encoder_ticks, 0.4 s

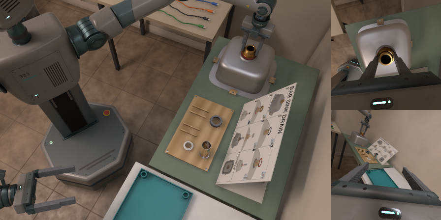R joints 34 41 -19 125 -88 52 -45, 564 -85 243, 33 93 -14, 88 -25 41, 128. L joints -9 101 1 60 -76 89 89, 396 855 151, 0 0 -100, 88 47 0, 57. Torso joints 603. Base. Camera 967 53 1194, -43 25 -87, 54 84 -2
2435,2510,1829,3471,1052,2640,1540,128,1949,3202,2061,2726,1179,3057,3058,57,603,0,0,2048

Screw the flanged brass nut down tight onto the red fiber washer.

2436,2509,1829,3471,1051,2640,1540,128,1947,3197,2058,2728,1177,3051,3059,47,603,0,0,2048
